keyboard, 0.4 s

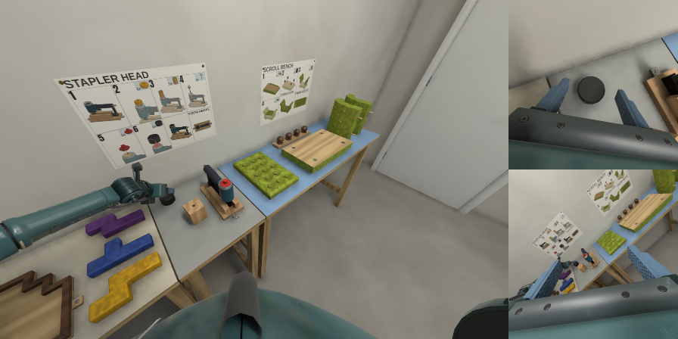R 346 76 75, -41 30 86, 87 41 27, 110. L -380 515 474, -6 75 66, 100 1 8, 78. Base. Head -3 40. Camera 591, 0 64 77, 100 0 0

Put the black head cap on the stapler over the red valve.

L> f9 w3
